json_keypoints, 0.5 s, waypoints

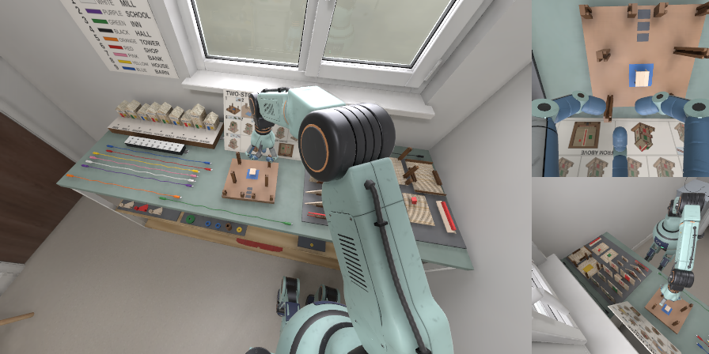R 509 335 894, -1 2 -100, 45 89 1, 38, tips 0 -27 132, 24 14 133, -24 13 133. Base. Camera 43 224 1478, 53 11 -84, 21 -98 0
{"arm": {"points": [510.4, 333.2, 1014.3, 495.6, 309.4, 894.0, 521.9, 361.5, 894.7], "thumb": [0.0, -27.3, 132.5], "index": [23.6, 13.7, 132.6], "middle": [-23.7, 13.1, 132.9]}, "base": [0.0, 0.0, 0.000]}

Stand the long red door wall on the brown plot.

{"arm": {"points": [512.6, 314.8, 1015.4, 497.1, 289.8, 895.2, 524.2, 343.5, 895.6], "thumb": [0.0, -28.8, 133.5], "index": [25.2, 14.7, 133.5], "middle": [-25.2, 14.1, 133.9]}, "base": [0.1, 0.1, 0.000]}
